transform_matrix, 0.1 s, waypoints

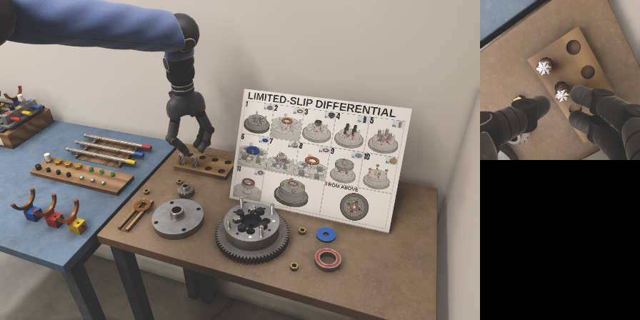R 878 -638 888, 0 -1 -100, 33 -94 1, 21, tips 0 -22 177, 15 21 178, -15 21 178. Base. Camera -131 -588 1524, 81 -15 -57, -22 -97 -6
matrix: 0.944 0.329 0.000 0.878 0.329 -0.944 -0.006 -0.638 -0.002 0.006 -1.000 0.888; gripper: 0.021; thumb: 0.000 -0.022 0.177; index: 0.015 0.021 0.178; middle: -0.015 0.021 0.178
base: 0.000 0.000 0.000

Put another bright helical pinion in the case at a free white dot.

matrix: 0.943 0.333 0.007 0.879 0.333 -0.943 -0.004 -0.639 0.005 0.006 -1.000 0.888; thumb: 0.000 -0.023 0.177
base: 0.000 0.000 0.001
